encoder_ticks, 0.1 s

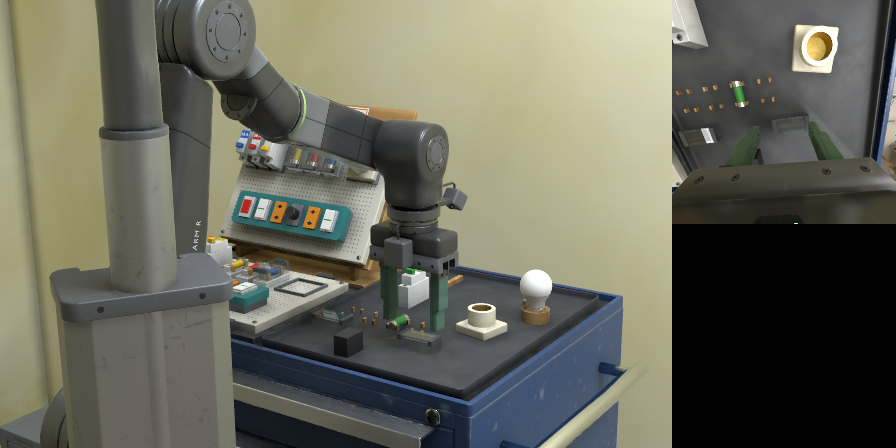R joints 58 26 85 0 69 2, 250 -428 48, 0 0 -100, -87 -50 -1, 65. Torso joints 421. Base. Camera -986 140 547, 90 -34 -26, -36 -93 -2
2709,2346,3014,2051,2832,2069,65,421,0,0,2048

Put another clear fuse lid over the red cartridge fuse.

2720,2348,3016,2045,2831,2024,65,421,0,0,2048
